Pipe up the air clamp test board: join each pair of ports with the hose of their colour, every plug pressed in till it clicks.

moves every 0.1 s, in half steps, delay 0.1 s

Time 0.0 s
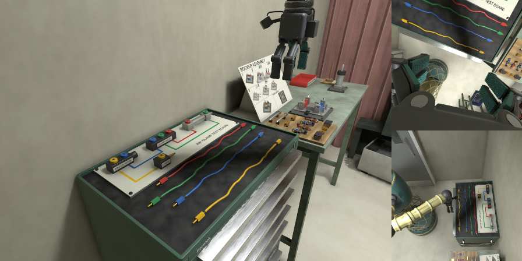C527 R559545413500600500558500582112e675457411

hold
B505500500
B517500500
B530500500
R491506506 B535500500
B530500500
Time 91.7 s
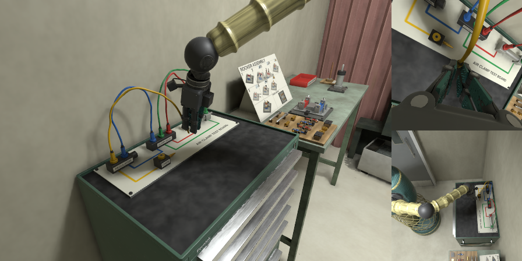C527 R488586418476594526552490585012e604471414

R424514462504520535500e432472433
R434516479502512521500
R451516496
R470510503500500503500
hold
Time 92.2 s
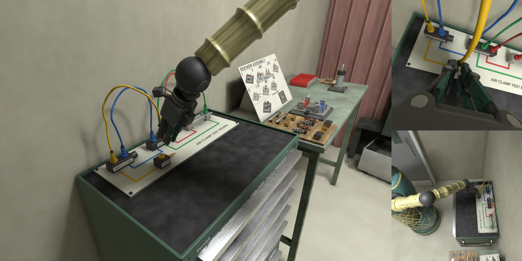C527 R472590412461586532564500577012e591469404

hold
hold
hold
hold
hold
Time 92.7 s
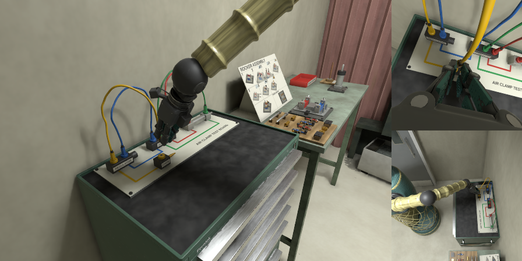C527 R471590412461586533563500577012e590469404

hold
R501526498
R501550498498500499500
R500554497e481528506
R498538499
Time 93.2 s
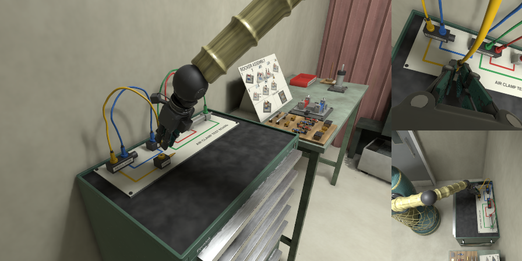C527 R471597412461586532563500577012e587473404

R503526500
R502514501
R499510502
R497510500
R498516499
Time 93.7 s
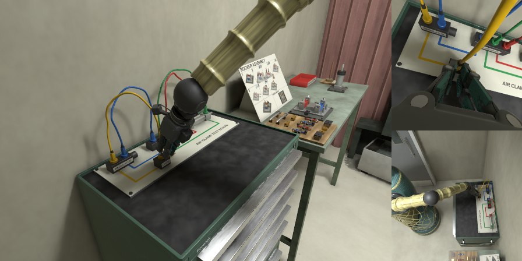C527 R471603412461586532563500577012e585475404

R500520500
R500518500
hold
hold
R500510500
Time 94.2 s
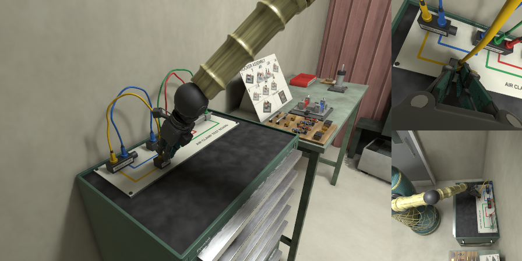C527 R471604412460586532563500577012e584476403

R500512500
R500524500497500498500
R499538502496500495500
R499546502495500494500
R499550502493500490500
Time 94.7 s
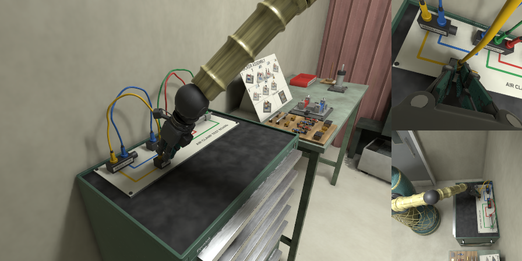C527 R471606412460586532564501577012e583477403

R499542502
R499538502493500490500
R499526502495500494500e501524518
R499510502497500498500
R500502500498500499500
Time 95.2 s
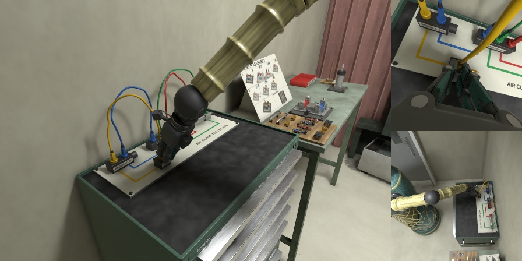C527 R471606412461586532564500577012e584477404

R500496500
R498494499
hold
hold
R501498498
hold
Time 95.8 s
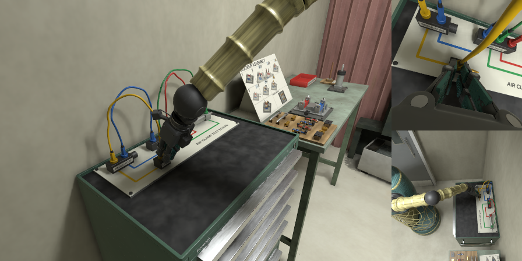C527 R471606412461587531564500577012e584477404

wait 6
R500498500500500500514
hold
R501500498
hold
R504498495
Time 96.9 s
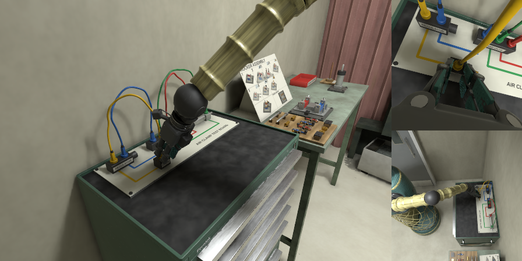C527 R471606412461587531564501577026e584477404

R520484482
R539466467502500501500
R561450450e542440486
R573440440500500500528e555432486
R579434436e563428481
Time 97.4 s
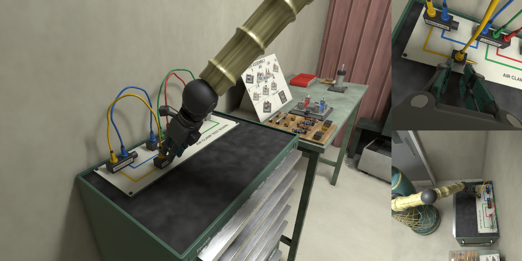C527 R481598404460586532564500577026e592465401

R575434438e562432479
R563442447e556444481
R549452456e546456484
R534466470e534470490
R524476480
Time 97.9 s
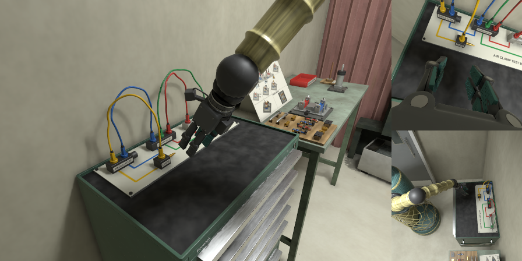C527 R498583390460586532563501577054e606450396

R511488491
R502496497
hold
hold
hold
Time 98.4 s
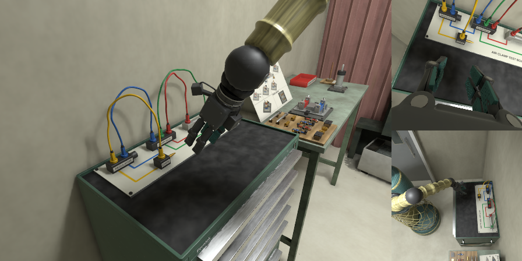C527 R500580388461586532564501577054e608449396

hold
hold
hold
hold
hold
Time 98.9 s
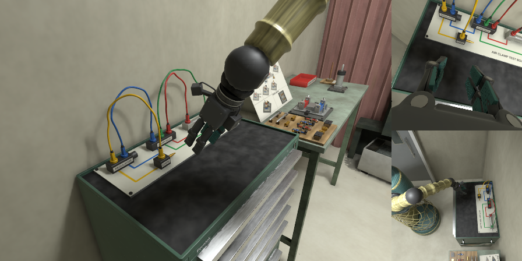C527 R500580388461586532564501577054e608449396

hold
hold
hold
hold
hold
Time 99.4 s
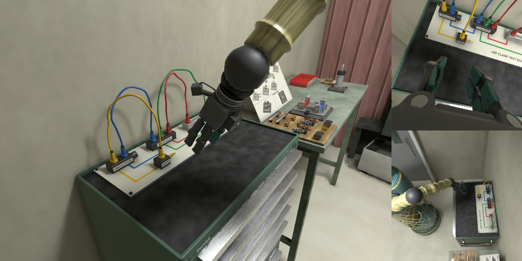C527 R500580388461586532564501577054e608449396

done
